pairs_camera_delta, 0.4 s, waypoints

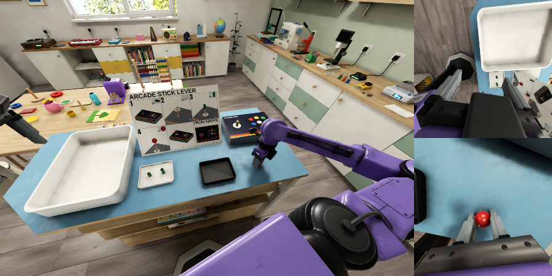R 240 113 649, 0 68 73, 78 -46 43, 33. L -424 42 308, 0 68 73, 5 -73 68, 94. Head -26 47. Camera 575, 0 -68 -73

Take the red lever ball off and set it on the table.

R: position x=+0 y=+7 z=+7 rotation rx=+0.0 ry=+0.3 rz=+0.3 grip=-33 | L: position x=+0 y=+0 z=+0 rotation rx=+0.0 ry=-0.6 rz=-0.7 | head pan=+0.1 tilt=-0.1
